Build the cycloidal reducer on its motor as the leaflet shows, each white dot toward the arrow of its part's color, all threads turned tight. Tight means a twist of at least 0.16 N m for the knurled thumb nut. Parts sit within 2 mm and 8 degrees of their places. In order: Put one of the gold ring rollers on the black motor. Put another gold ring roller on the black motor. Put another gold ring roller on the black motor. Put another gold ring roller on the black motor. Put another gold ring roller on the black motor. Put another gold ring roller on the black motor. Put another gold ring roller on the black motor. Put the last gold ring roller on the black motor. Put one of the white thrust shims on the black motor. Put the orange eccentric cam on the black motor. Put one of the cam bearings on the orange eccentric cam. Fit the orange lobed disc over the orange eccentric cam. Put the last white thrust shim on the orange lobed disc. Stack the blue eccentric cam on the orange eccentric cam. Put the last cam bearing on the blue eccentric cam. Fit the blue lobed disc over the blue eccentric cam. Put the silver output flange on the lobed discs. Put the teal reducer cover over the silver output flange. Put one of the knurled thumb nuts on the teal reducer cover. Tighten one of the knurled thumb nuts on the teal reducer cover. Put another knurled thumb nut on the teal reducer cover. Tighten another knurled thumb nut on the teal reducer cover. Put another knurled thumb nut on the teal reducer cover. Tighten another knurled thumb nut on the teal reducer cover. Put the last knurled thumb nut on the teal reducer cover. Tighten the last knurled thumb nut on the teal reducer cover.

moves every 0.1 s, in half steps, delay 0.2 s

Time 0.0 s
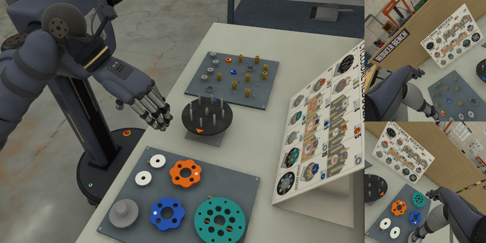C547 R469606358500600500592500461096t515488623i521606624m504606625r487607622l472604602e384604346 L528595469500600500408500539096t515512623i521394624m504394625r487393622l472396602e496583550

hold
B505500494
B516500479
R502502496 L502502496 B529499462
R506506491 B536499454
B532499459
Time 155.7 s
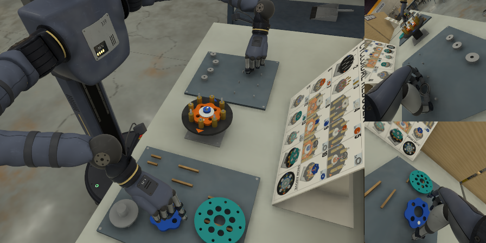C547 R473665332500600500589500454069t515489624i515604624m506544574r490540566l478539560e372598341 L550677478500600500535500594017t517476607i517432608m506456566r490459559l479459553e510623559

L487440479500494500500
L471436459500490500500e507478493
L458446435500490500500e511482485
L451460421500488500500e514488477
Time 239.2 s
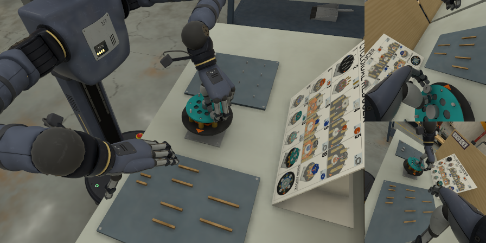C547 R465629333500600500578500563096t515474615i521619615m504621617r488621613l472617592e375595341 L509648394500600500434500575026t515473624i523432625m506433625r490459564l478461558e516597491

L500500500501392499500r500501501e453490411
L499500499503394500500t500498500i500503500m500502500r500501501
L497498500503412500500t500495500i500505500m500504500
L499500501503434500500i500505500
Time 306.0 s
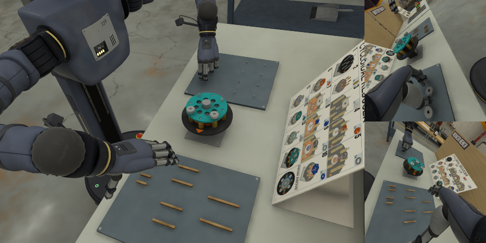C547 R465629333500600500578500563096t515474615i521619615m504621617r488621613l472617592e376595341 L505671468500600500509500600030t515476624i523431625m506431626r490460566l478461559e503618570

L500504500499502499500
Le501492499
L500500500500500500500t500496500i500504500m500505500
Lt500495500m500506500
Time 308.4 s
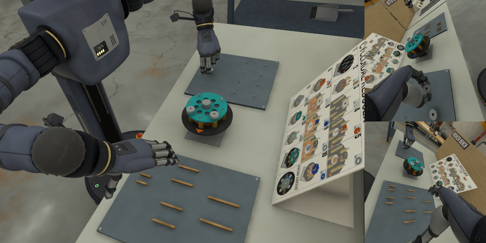C547 R465629333500600500578500563096t515474615i521619615m504621617r488621613l472617592e376595341 L506659464500600500483500599017t515469624i524437625m507438625r490459557l478460552e505614568

L507472459500462500500
L507472459500462500500r499499499l500499500
L507472459500462500500e534486433
L508472458500462500500
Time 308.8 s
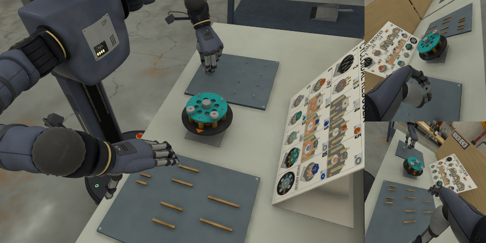C547 R465629333500600500578500563096t515474615i521619615m504621617r488621613l472617592e376595341 L507653455500600500456500590017t515469624i524437625m507438625r490458556l478459551e513614556

L508472458501462499500
L507474459501462499500
L508474461500462500500
L509474459500462500500
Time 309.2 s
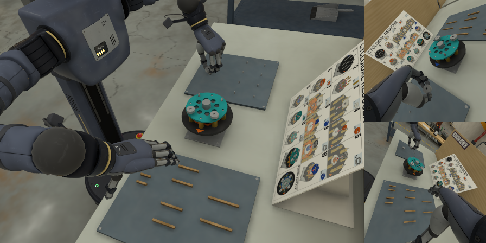C547 R465629333500600500578500563096t515474615i521619615m504621617r488621613l472617592e376595341 L509647446500600500433500574017t515469624i524437625m507438625r489457556l478458551e519611541

L508474458500462500500
L507474456499462499500
L507478456500462497500
L508482455501464499500e500476422
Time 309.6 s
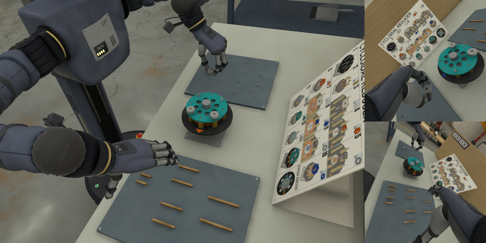C547 R465629333500600500578500563096t515474615i521619615m504621617r488621613l472617592e376595341 L511641436500600500413500549017t515469624i524437625m507438625r489457556l478458551e522607524

L508488455500464500500e493456426
L508490452500462500500e489442430
L508492452500462500500e484440434
L510492451500462500500e478442434
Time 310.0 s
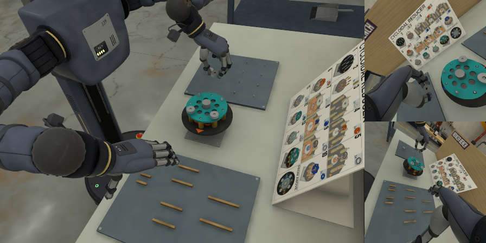C547 R465629333500600500578500563096t515474615i521619615m504621617r488621613l472617592e376595341 L513639428500600500403500526017t515469624i524437625m507438625r489457556l478458551e521599508

L511494452500462500500e473444433
L510496454500462500500e467448430
L508506455499464499500e468464434
L506518462499464499500e474490440
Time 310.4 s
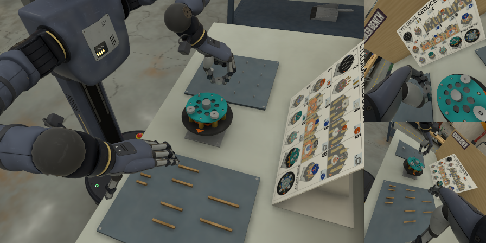C547 R465629333500600500578500563096t515474615i521619615m504621617r488621613l472617592e376595341 L515638417499600501400499498017t515469624i524437625m507438625r489457556l478458551e515587493

L504528478500470500500
L503530492500480500500
L501522499500490500500
L499510501
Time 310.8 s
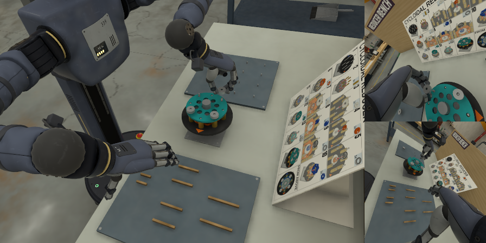C547 R465629333500600500578500563096t515474615i521619615m504621617r488621613l472617592e376595341 L516643411500600500403500476017t515469624i524437625m507438625r489457556l478458551e511588483

L499504501
hold
hold
hold
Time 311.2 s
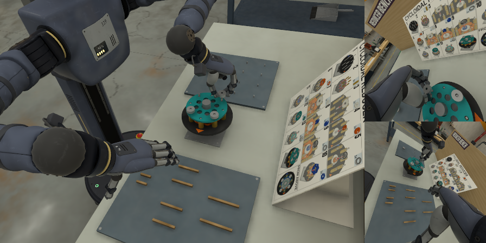C547 R465629333500600500578500563096t515474615i521619615m504621617r488621613l472617592e376595341 L516644411500600500403500475017t515469624i524437625m507438625r489457556l478458551e511589483

hold
L497500497
L497502497
L499508499
L500510500
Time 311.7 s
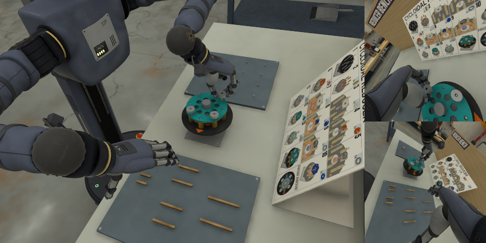C547 R465629333500600500578500563096t515474615i521619615m504621617r488621613l472617592e376595341 L516644411500600500403500475017t515469624i524437625m507438625r489457556l478458551e511589482

L500512500
L500512500
L500508500
hold
